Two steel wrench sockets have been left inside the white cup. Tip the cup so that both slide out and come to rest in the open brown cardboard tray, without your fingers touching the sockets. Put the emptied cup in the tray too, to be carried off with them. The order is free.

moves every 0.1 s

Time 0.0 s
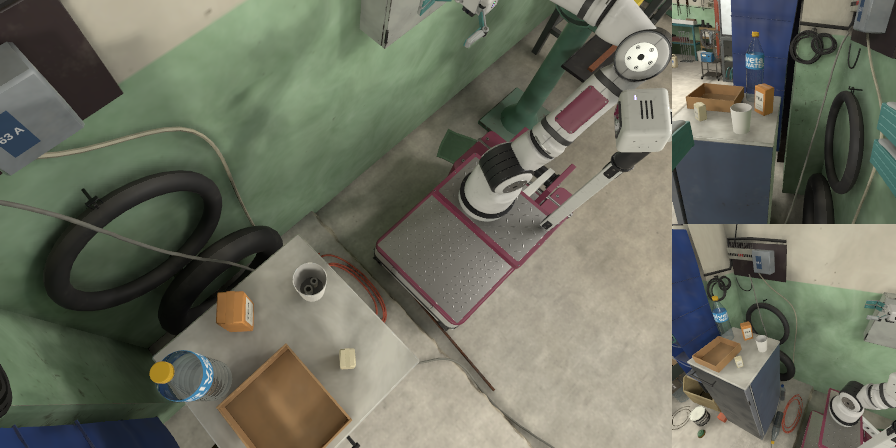C568 R558688439431507428428492569120e663688422

R500499500
R498501496
R494505489501500499500
R488510480501499497500
R482515470502498496500
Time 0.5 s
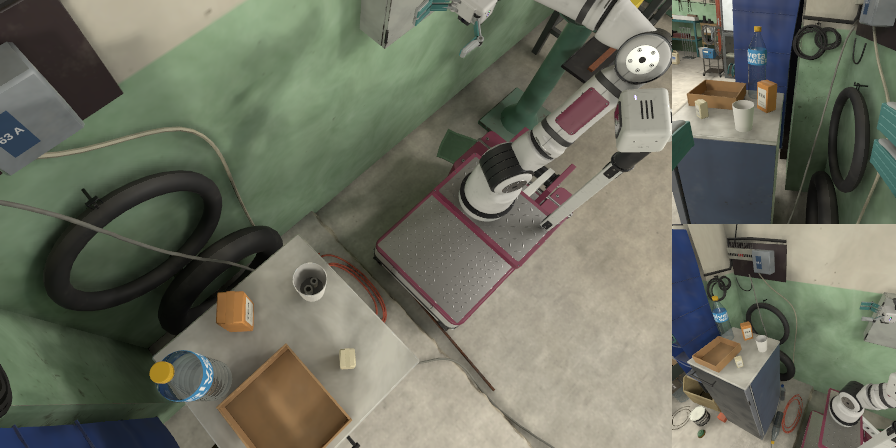C568 R555692433432510427427493568120e663687420

R477518464502499495500
R475520460502499495500
R475521459502499495500
R475521459503498495500
R476520460503499495500
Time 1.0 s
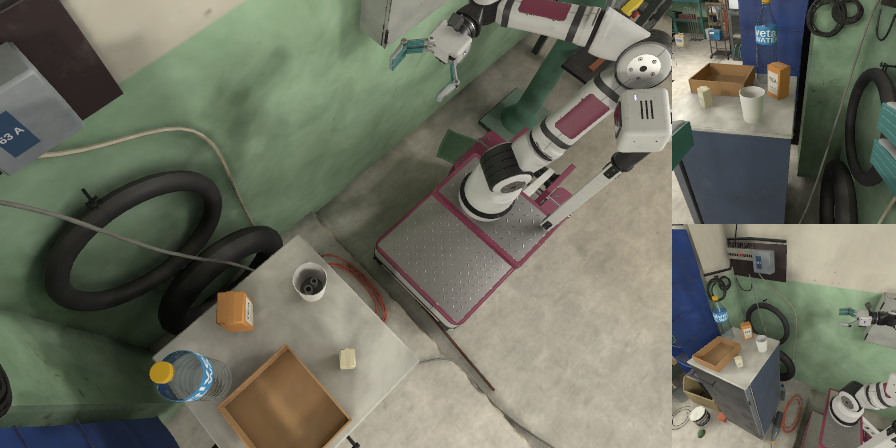C568 R542703410435519426424497565120e659685415

R475520458503499495500
R476520460503499495500
R475520460503499495500
R476520460502499495500
R475520459502499495500
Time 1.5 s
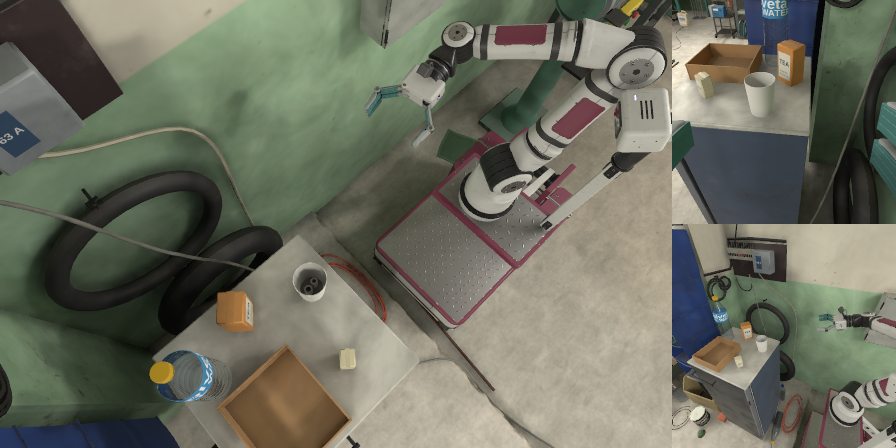C568 R530715387439530426423500563120e652681412

R475520459503499496500
R476520459503499496500
R475521458503499495500
R475520459502499495500
R474520459502499496500
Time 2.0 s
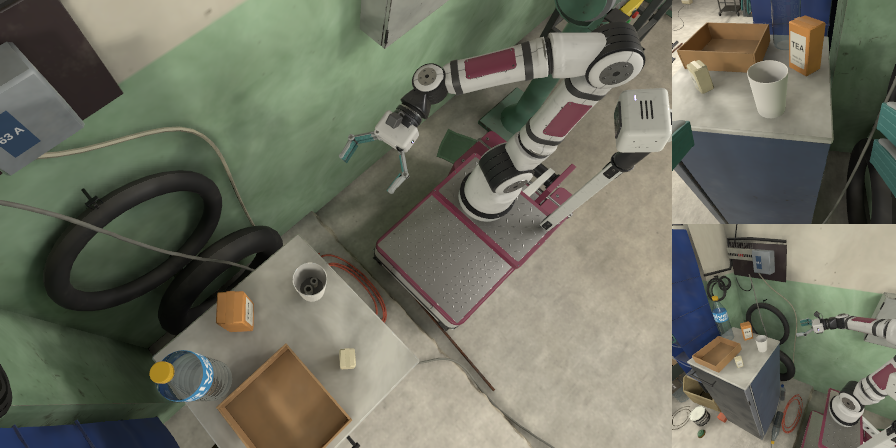C568 R517727364444539427421504562120e636676409

R475519459503499496500
R475520458503499495500
R475519460503500496500
R475520459503500496500
R476519459503499496500
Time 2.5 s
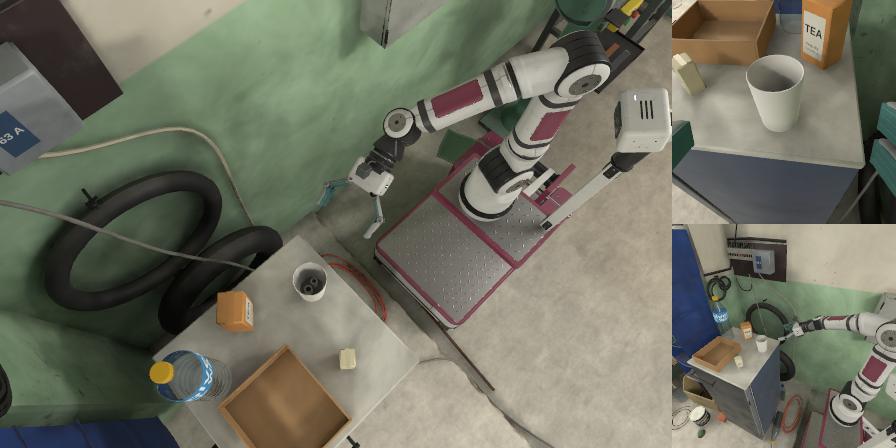C568 R504739341449548429421506561120e616673401

R476518460503499496500
R477517463502500496500
R481513469502500497500
R486509477501500498500
R492504487
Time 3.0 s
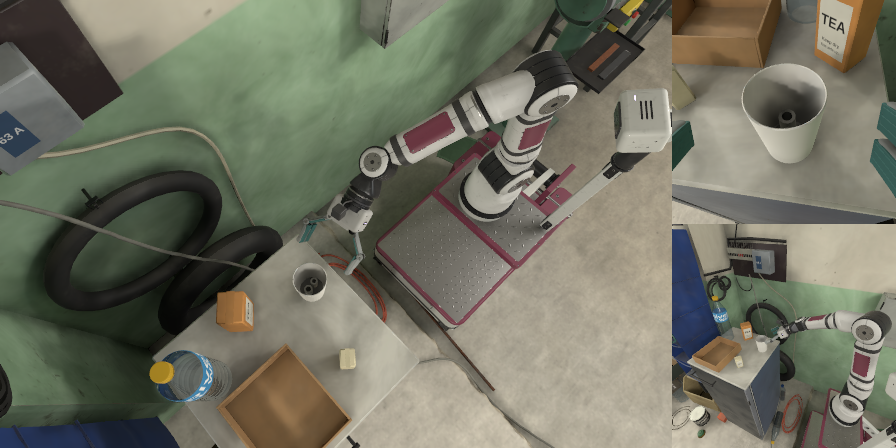C568 R495747324453555431421508560120e600675391

R497501495500500500500
hold
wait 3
R501498501
R501496502
hold
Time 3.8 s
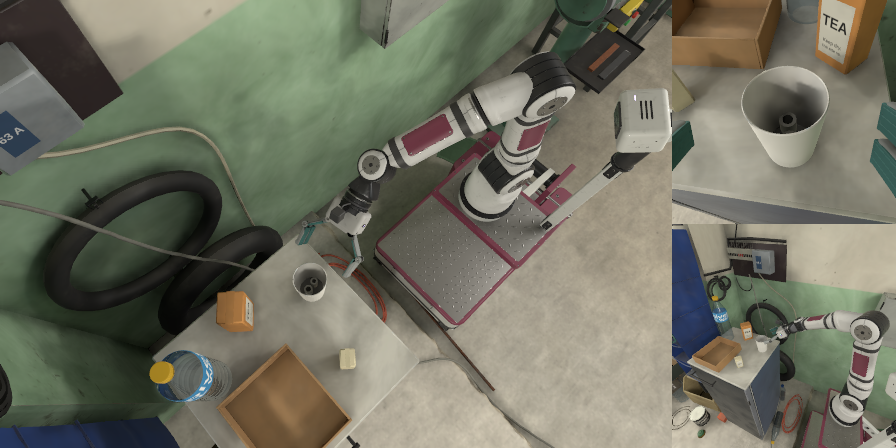C568 R495747324453555431421508560120e599675391

hold
hold
R497505496
R493512491500500500493
R489520486
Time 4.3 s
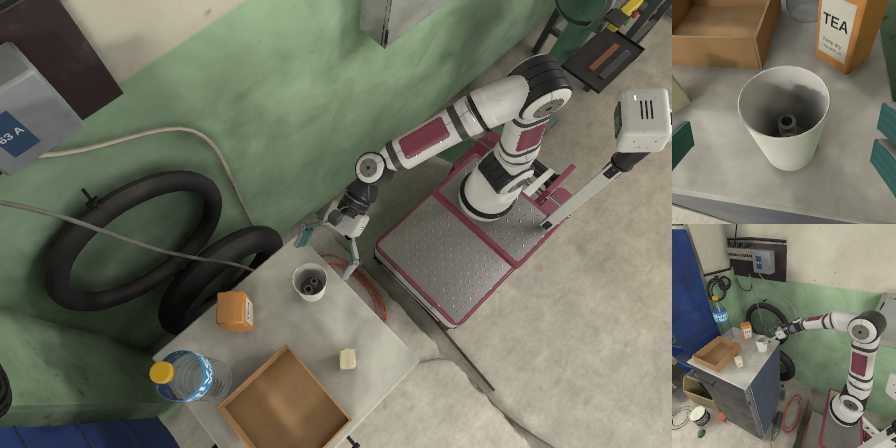C568 R493750322453555431421508560120e596676389

R487523484500500500489
R487524483
R489519485
R491515488500500501497
R493511490
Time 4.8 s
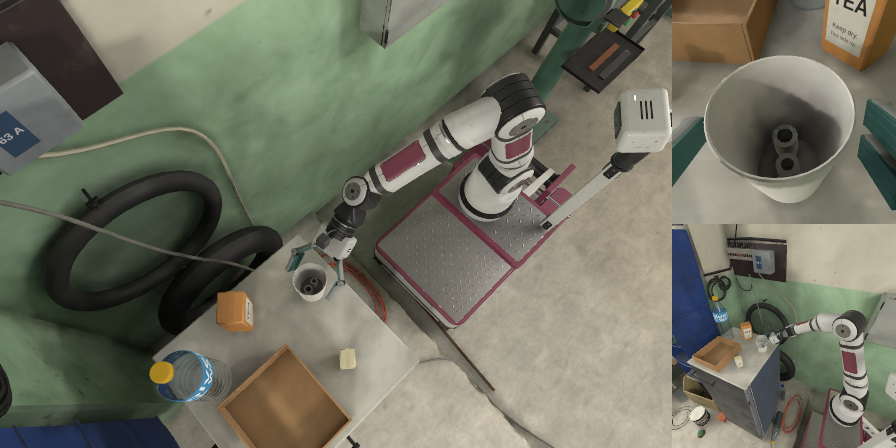C568 R487762313453555431421508560106e585680382

R497505495
hold
hold
R501498501500500500465
hold
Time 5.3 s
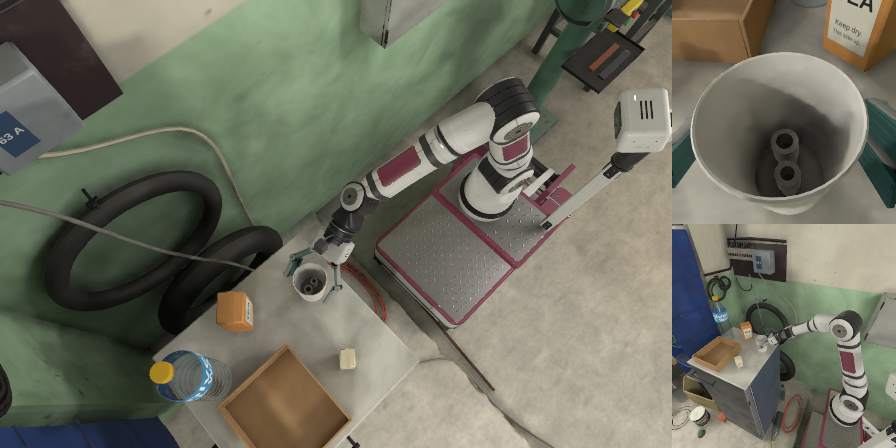C568 R486763312453555431420508560096e583681380

R500498500
hold
R501497500
R501492501
R501485500
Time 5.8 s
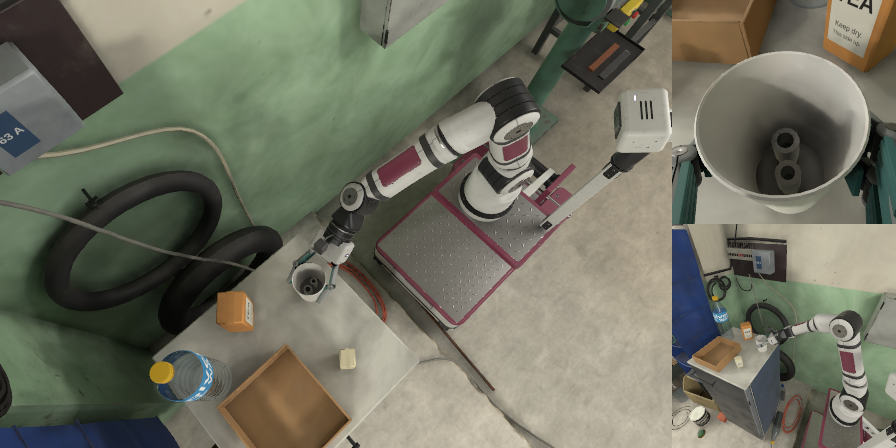C568 R486762312453555431421508560072e583681381

R500476499
R500470496
R499468492
R498470488
R497476489
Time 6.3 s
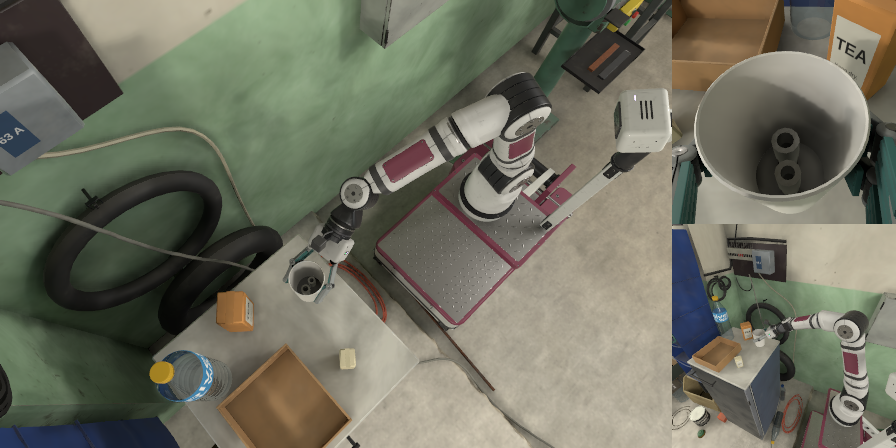C568 R485748308453555431421508560072e588679382

R499483492
R500491496
R500496498499500500500
hold
R501498501
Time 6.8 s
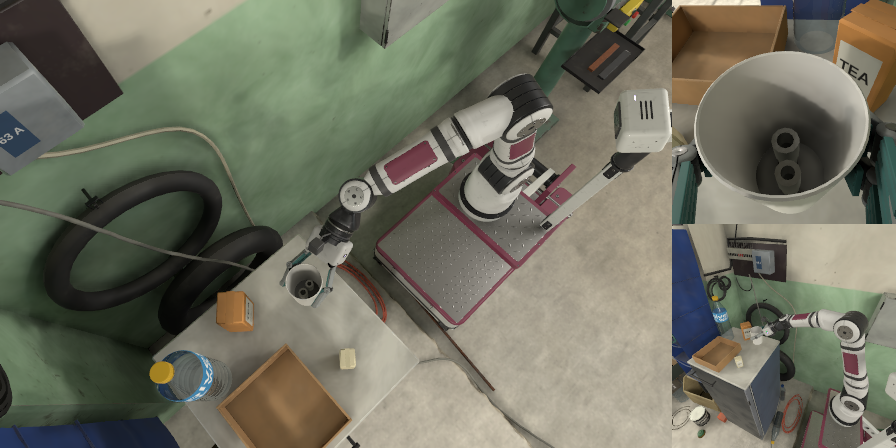C568 R484745306453555431421508560072e588679381

hold
hold
R499497491501498502500
R496496481502496504500
R493495467504493507500
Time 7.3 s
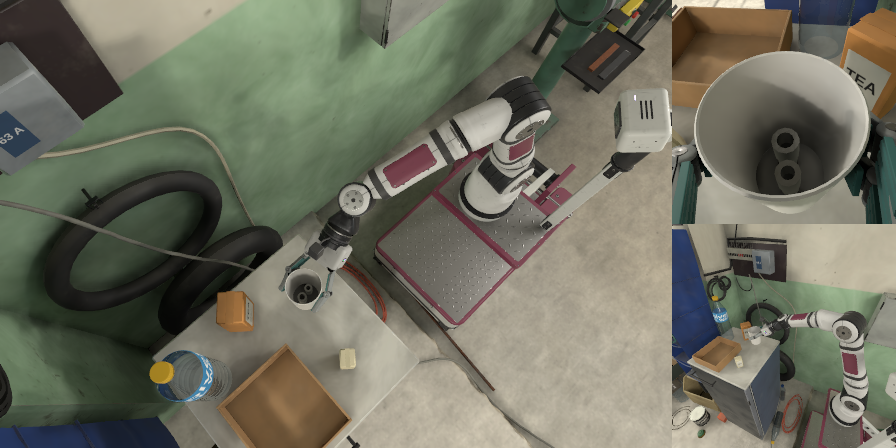C568 R484744302454554430419505558072e587680379

R491493458505490509500
R489492450506488511500
R488493449506488512500
R489493447506487513500
R489494446506487513500
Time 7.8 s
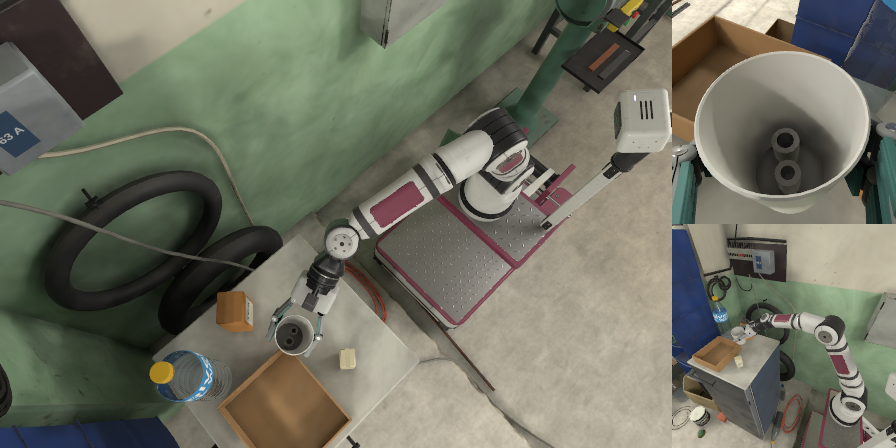C568 R479741275458553426409483538072e576688366

R488495447506487514500
R488497447505486514500
R489501451505487514500
R489506452505488514500
R490514457506488515500
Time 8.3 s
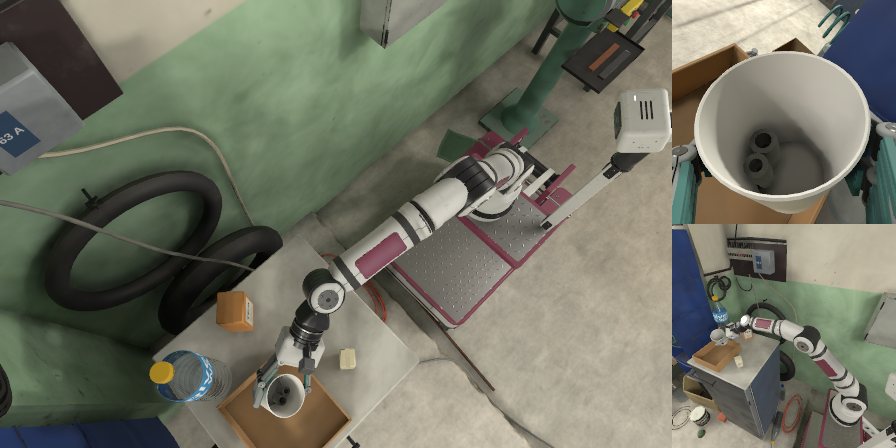C568 R474742247464551422411457513072e565705349

R491520464506489516500
R494520474506489516500
R496514484506490516500
R497507494508489517500
R500501499509488519500
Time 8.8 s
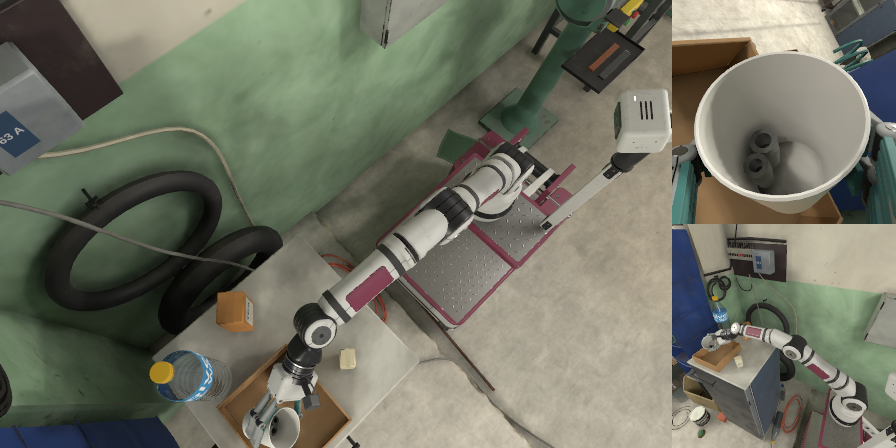C568 R471752234465550421428432488072e558719341

R500498502511486523500
R501497501512484526500
R500497501513483527500
R500497502513483527500
R501498502514482528500
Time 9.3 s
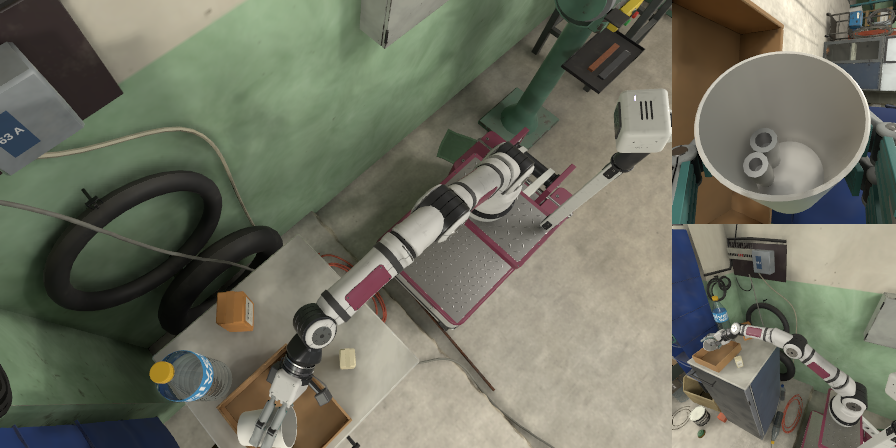C568 R471752234465550421474413457072e556718342

R501498501514482528500
R501498501514482527500
R501498501513483527500
R501497501512485525500
R500497501510486521500
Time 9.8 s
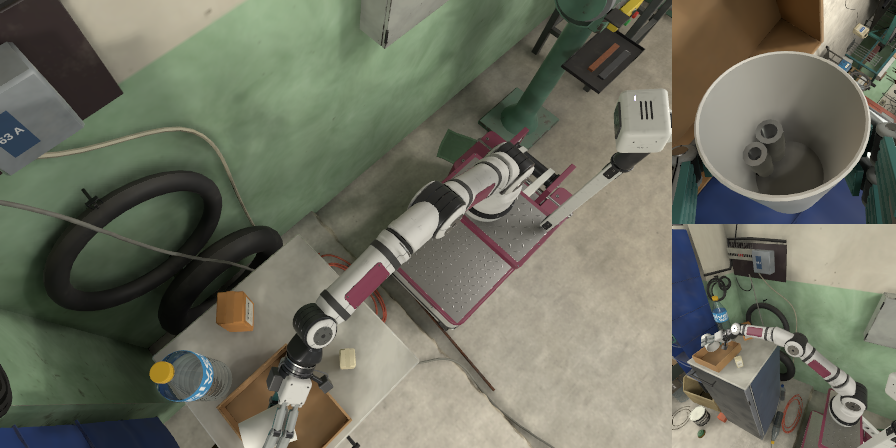C568 R471752234465550421534428439072e555718344

R500497501509488518500
R500498502507491515500
R502497501505493511500
R501498502504495508500
R501498501502497504500
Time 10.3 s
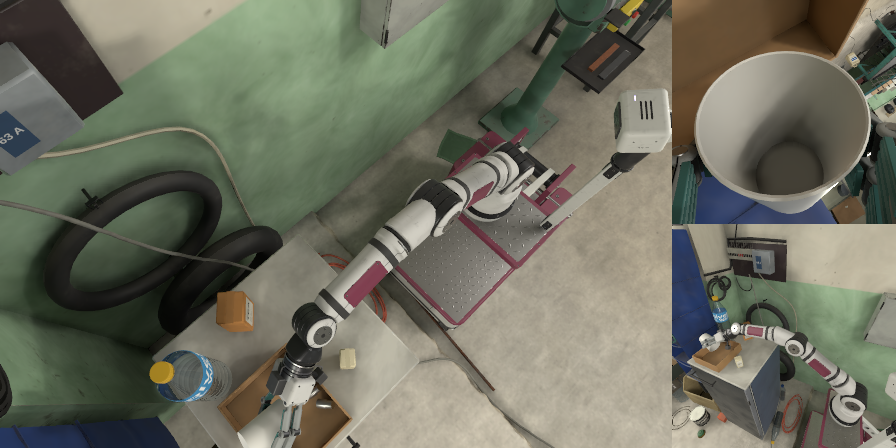C568 R471752234465550421560447440072e553719345

hold
hold
hold
hold
hold
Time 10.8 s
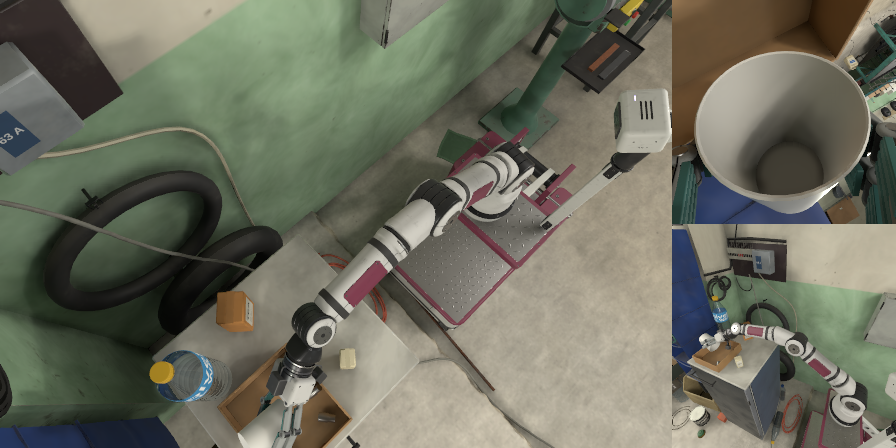C568 R471752234466550421562448441072e553719346

hold
R501498501498503496500
R501498501495507491500
R501498500492510485500
R501498500490512480500
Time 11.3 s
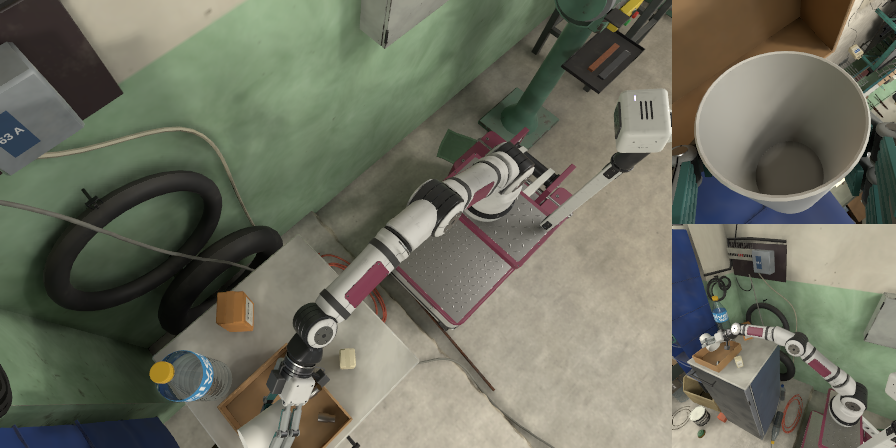C568 R471752234465550421549437439072e554718345

R501499501488515475500
R501498501486518472500
R501497501485520469500
R501498501484521467500
R501498501484521467500
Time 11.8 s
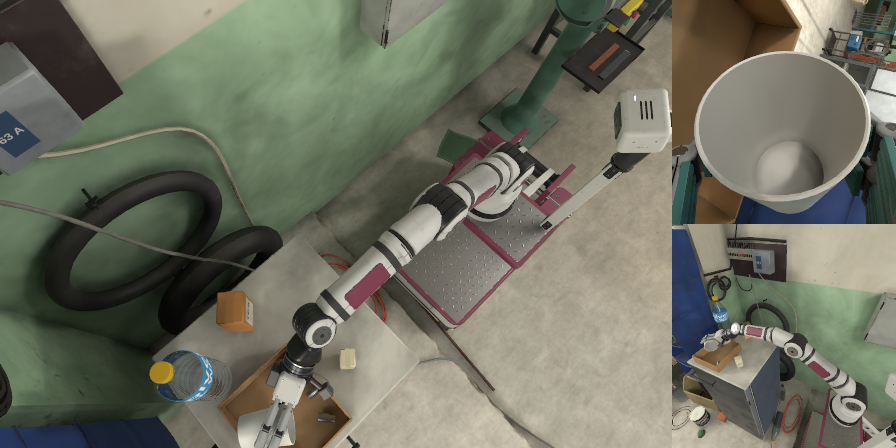C568 R471752234465550421487414451072e556718343

R501498501483522466500
R501498501483522466500
R501498500484521467500
R500498501484520469500
R501498501486518472500
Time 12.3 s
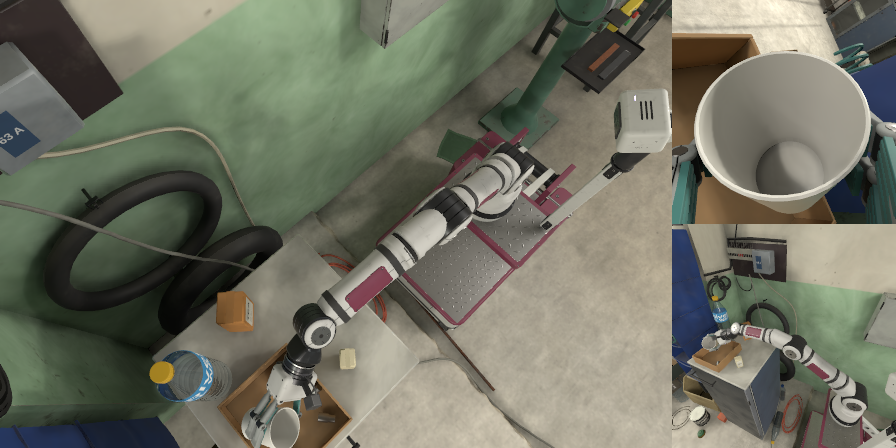C568 R471752234465550421424435492072e558719341

R501497501488515476500
R501498500490513480500
R500501502493511484500
R501503502494509486500
R501504501495508487500
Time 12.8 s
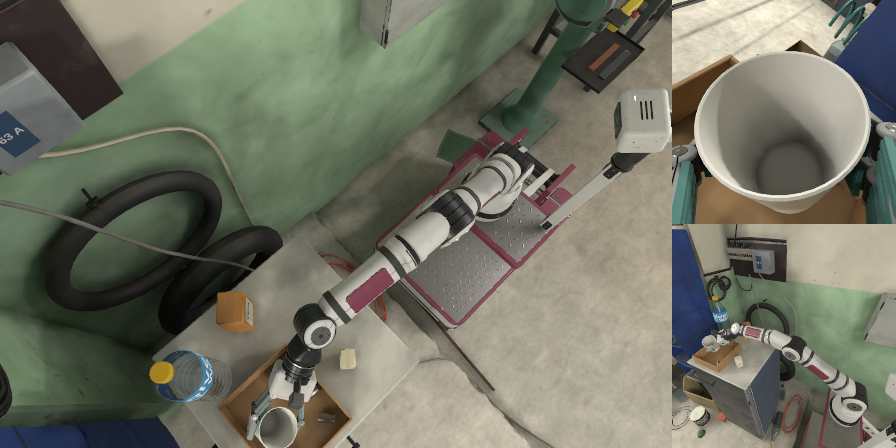C568 R471753234465551421407468520072e559719339

R502504501495508487500
R502504501495508487500
R501504502495508487500
R501505501495509487500
R501505502496509488500
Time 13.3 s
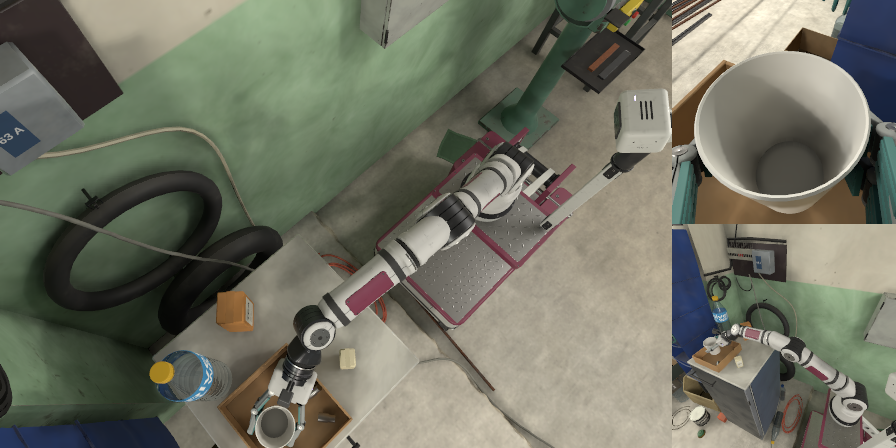C568 R471757234466553422407495537072e559720338

R501506502496507489500
R501507501497505491500
R501508501498503495500
R501508501
R500505502
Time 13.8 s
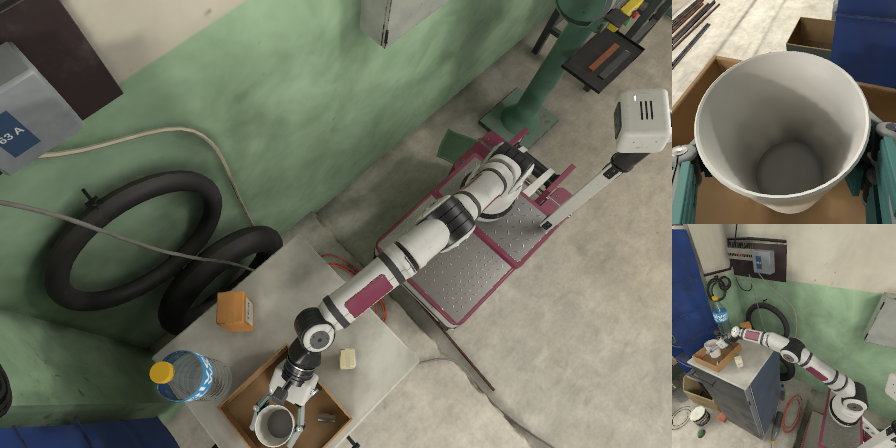C568 R471761235466554423411508545072e559721337

hold
hold
hold
R501498501500500500532
hold
hold
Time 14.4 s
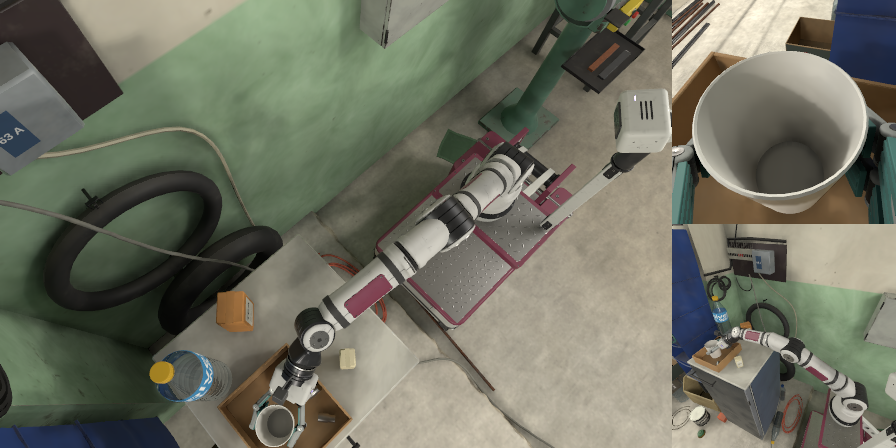C568 R471762235466554423411508545083e559721337

hold
hold
hold
R502495503
R504489507
R506481512500500500503
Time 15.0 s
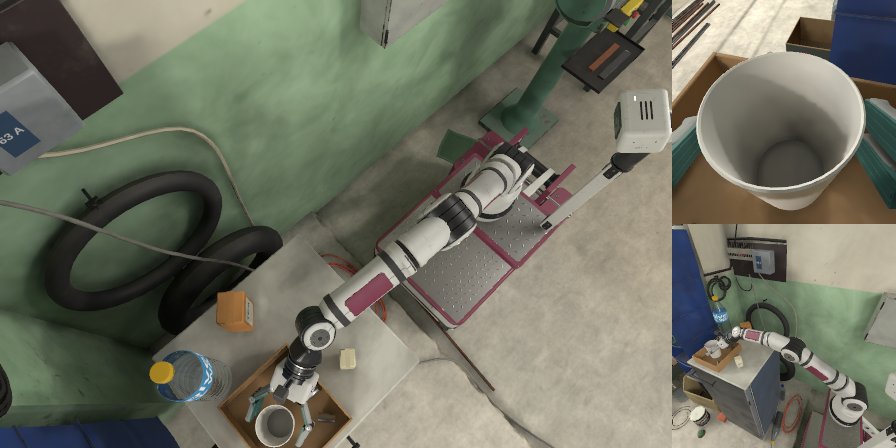C568 R472761236466554423411508545104e560719338

R509473518500500500503
R511469523500500500507
R513466527
R514468528501500500509e520471517
R514468529e521473516
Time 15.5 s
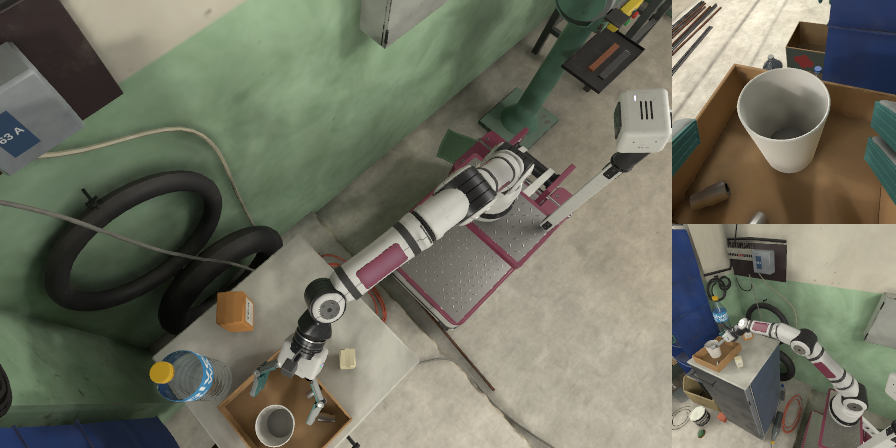C568 R477746248466554423411508545118e568704347

R513473525e516478515
R510480519
R506489510
R502494505
hold
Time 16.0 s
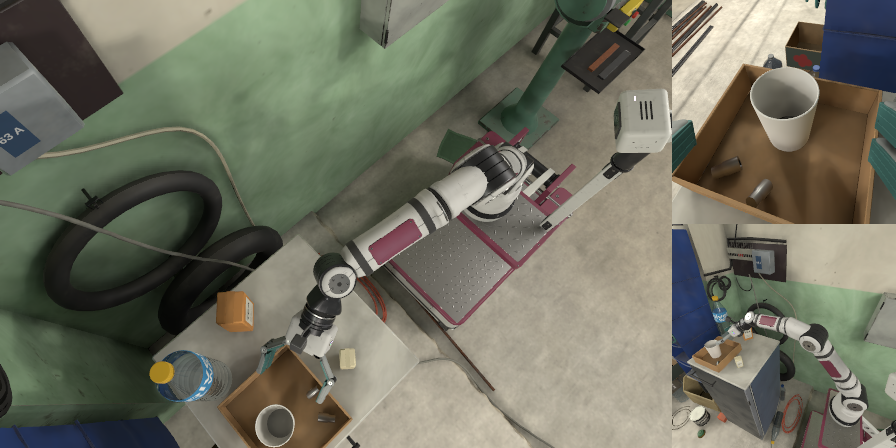C568 R481737256466555423411508545118e573696353

hold
R501498500
hold
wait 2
R501498500
hold
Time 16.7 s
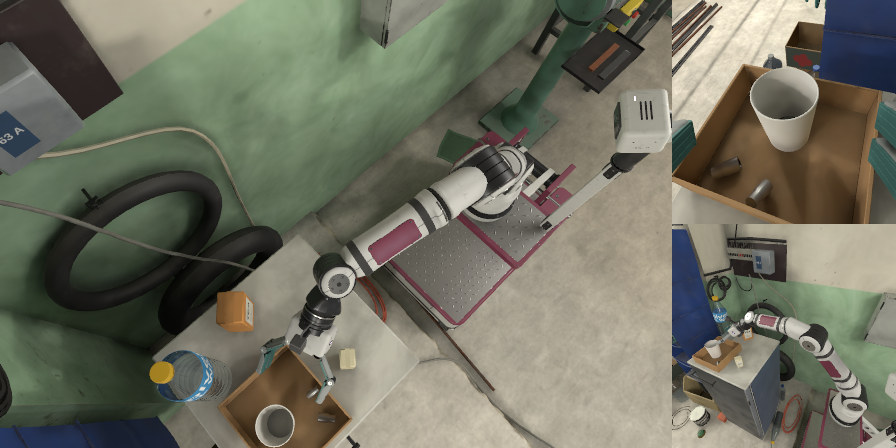C568 R481737256466555423411508545118e573696353

hold
R501498501
hold
hold
hold
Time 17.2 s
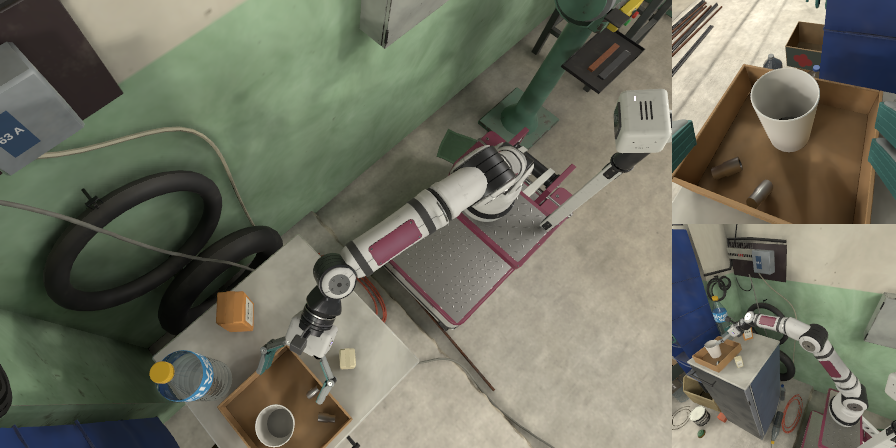C568 R481737256466555423411508545118e573696353

hold
hold
hold
hold
hold
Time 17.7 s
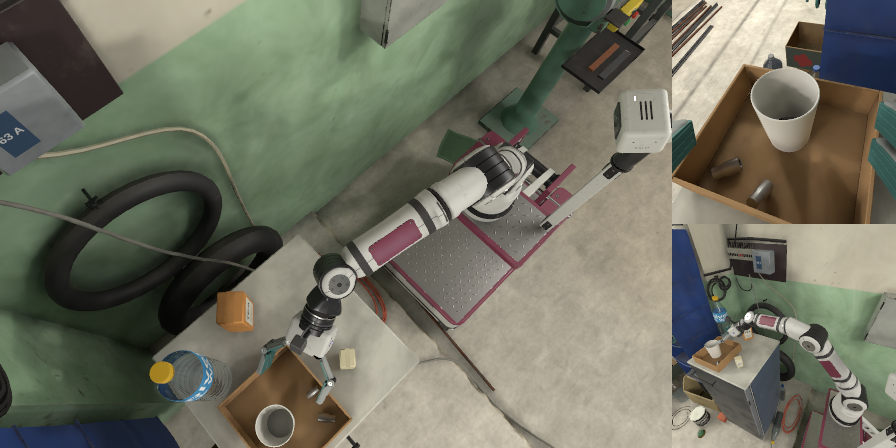C568 R481737256466555423411508545118e573696353

done
